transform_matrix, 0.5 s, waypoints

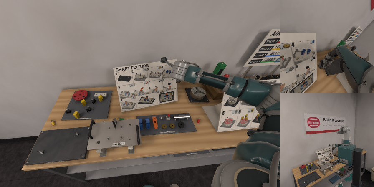R 557 -446 219, 29 -16 -94, 38 -89 26, 4, tips 15 36 124, 23 54 125, 6 55 125, -10 43 56, -22 42 51. Base. Head -20 47. Camera 128 -33 665, 64 -23 -73, -34 -94 0
matrix: 0.879 0.379 0.291 0.557 0.435 -0.887 -0.158 -0.446 0.198 0.265 -0.944 0.219; gripper: 0.004; thumb: 0.015 0.036 0.124; index: 0.023 0.054 0.125; middle: 0.006 0.055 0.125; ring: -0.010 0.043 0.056; little: -0.022 0.042 0.051
base: 0.000 0.000 0.000
head: -0.349 0.820

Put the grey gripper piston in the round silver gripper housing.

matrix: 0.993 0.113 0.019 0.536 0.114 -0.991 -0.066 -0.636 0.012 0.068 -0.998 0.148; gripper: 0.000; thumb: 0.014 0.044 0.122; index: 0.023 0.050 0.123; middle: 0.006 0.050 0.123; little: -0.021 0.042 0.052
